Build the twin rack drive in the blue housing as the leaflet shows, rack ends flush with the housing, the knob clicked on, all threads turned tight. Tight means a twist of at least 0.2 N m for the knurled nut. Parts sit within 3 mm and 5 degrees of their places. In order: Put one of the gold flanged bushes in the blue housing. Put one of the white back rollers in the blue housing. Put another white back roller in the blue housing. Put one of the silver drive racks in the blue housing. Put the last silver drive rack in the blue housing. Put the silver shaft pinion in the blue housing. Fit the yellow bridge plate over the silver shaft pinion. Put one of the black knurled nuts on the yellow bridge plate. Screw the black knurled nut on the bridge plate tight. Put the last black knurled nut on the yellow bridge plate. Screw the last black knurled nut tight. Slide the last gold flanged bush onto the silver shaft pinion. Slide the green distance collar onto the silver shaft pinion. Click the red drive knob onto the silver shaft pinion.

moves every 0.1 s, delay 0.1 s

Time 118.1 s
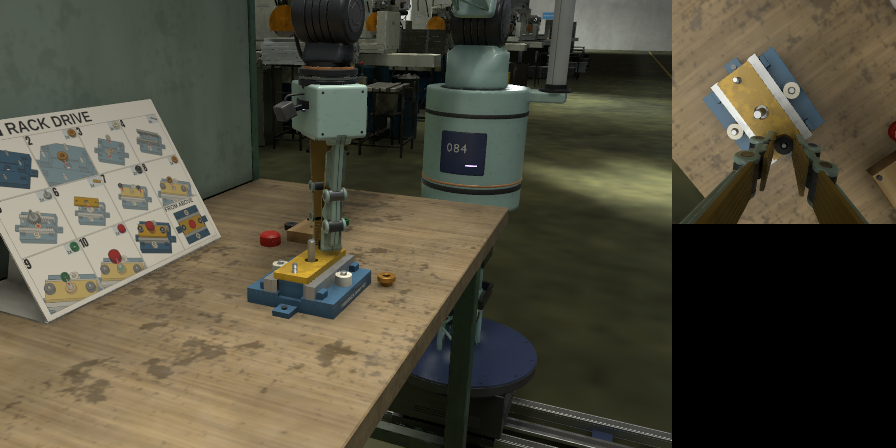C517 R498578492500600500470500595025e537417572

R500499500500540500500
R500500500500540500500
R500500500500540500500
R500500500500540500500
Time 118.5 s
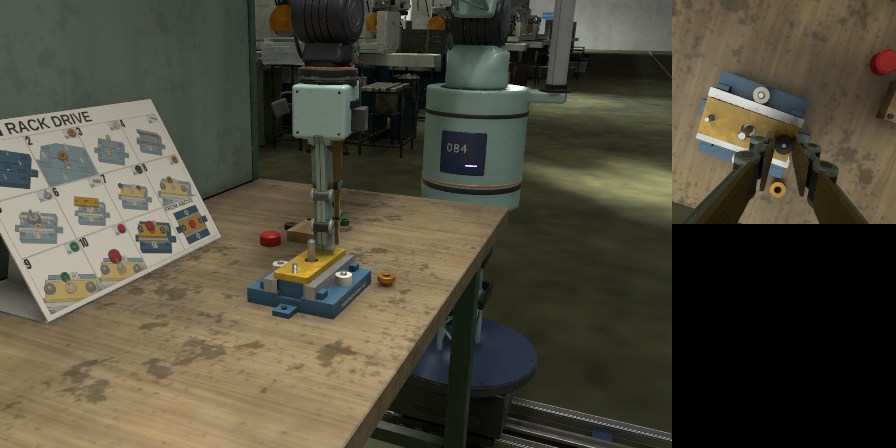C517 R498578492500600500530500596025e537417572

R500500500500540500500
R500500500500540500500
R500500500500541500500
R500500500500540500500
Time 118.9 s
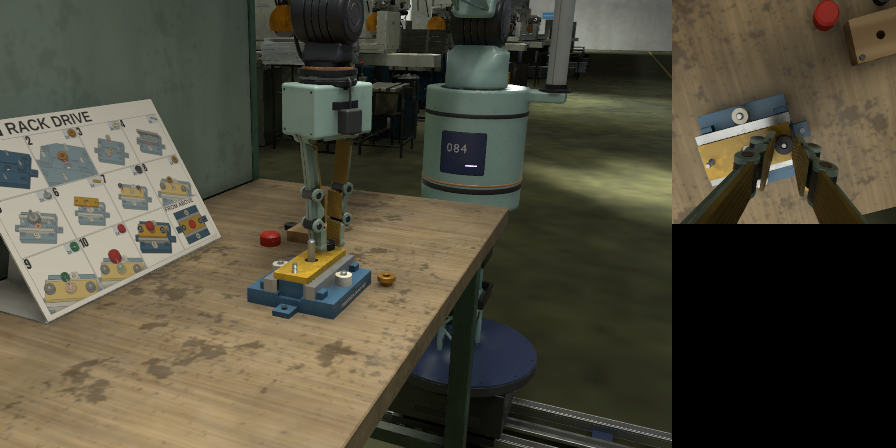C517 R498578492500600500579500561025e537417572

R500499500500540500500
R500499500500540500500
R500499500500540500500
R500499500500538500500
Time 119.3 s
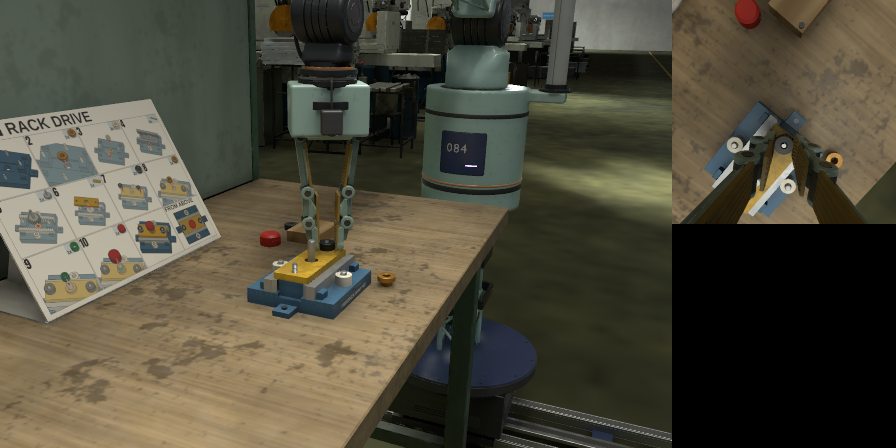C517 R498578492500600500600500505025e537417572

R500499500500525500500
hold
R500499500500501500500
hold
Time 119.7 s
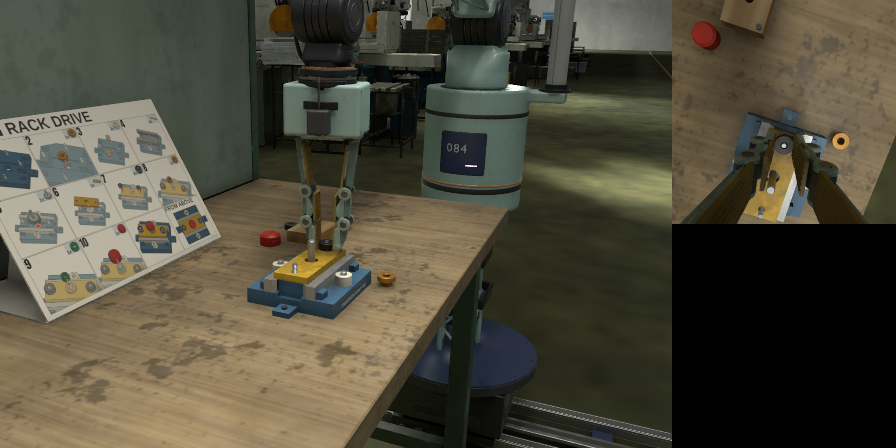C517 R498578492500600500597500475025e537417572

R500499500500500500510
R500499500500500500509
hold
hold
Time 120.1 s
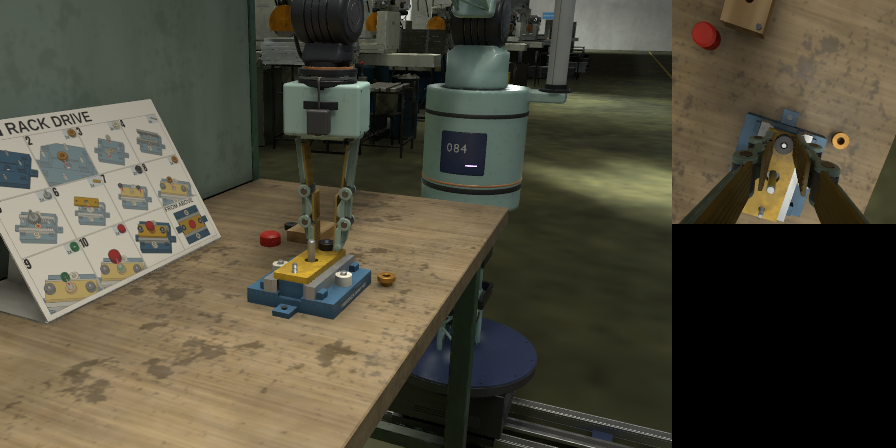C517 R498578492500600500597500475034e537417572

R500501500500498500500
R500501500500485500500
R500500500500469500500
R500500500500461500500
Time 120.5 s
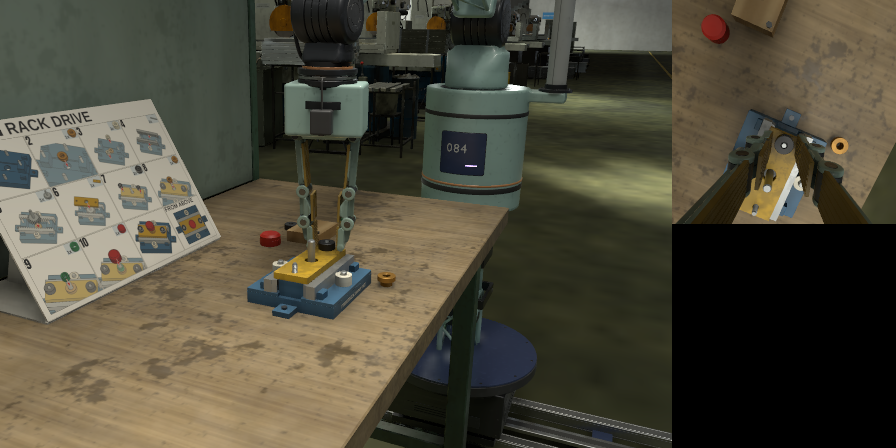C517 R498578492500600500600500491035e537417572

R500500500500460500500
R500500500500460500500
R500500500500460500500
R500500500500460500500
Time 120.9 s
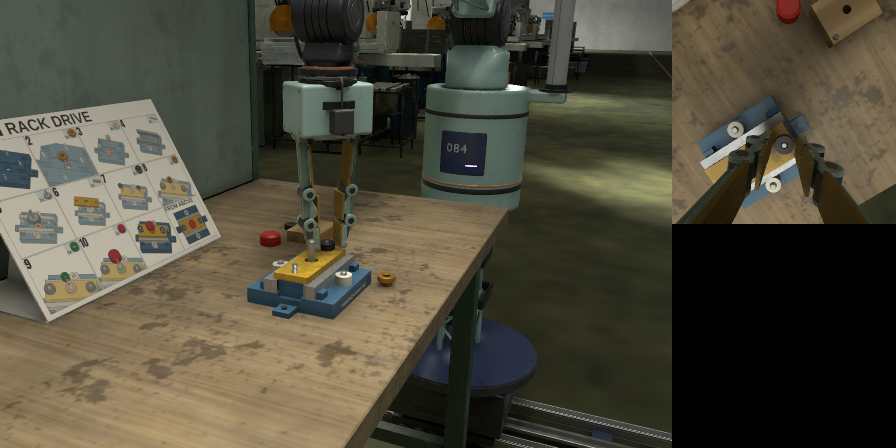C517 R498578492500600500587500549035e537417572

R500500500500460500500
R500500500500460500500
R500500500500460500500
R500500500500460500500
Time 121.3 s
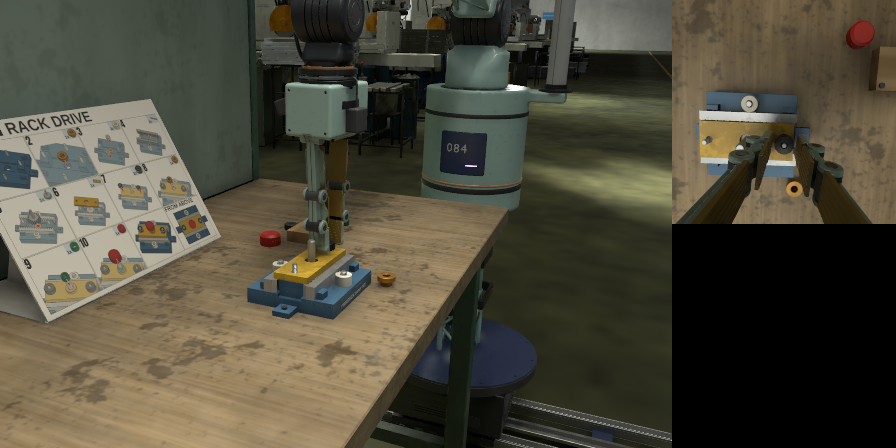C517 R498578492500600500543500590035e537417572

R500500500500460500500
R500500500500460500500
R500500500500460500500
R500500500500460500500
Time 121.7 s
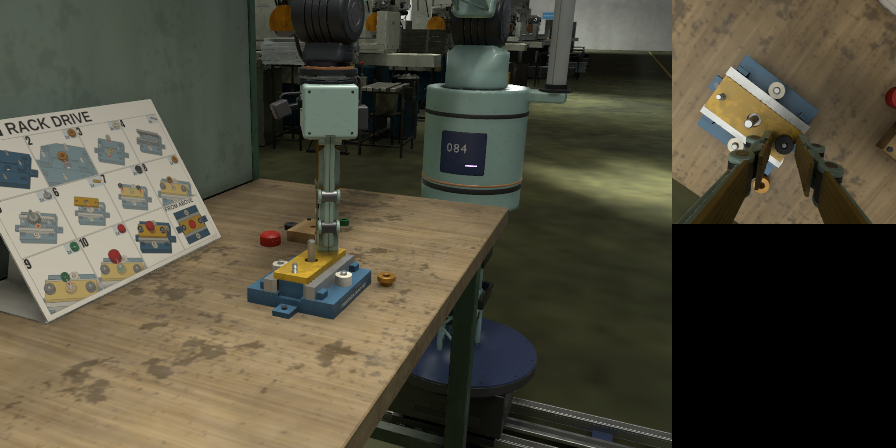C517 R498578492500600500484500599035e537417572

R500500500500460500500
R500500500500460500500
R500500500500460500500
R500500500500460500500
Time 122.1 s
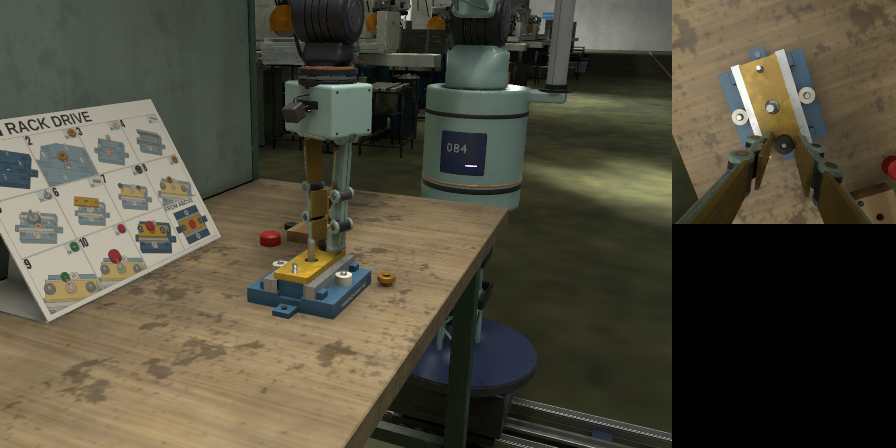C517 R498578492500600500430500572035e537417572

R500500500500460500500
R500500500500460500500
R500500500500460500500
R500500500500460500500
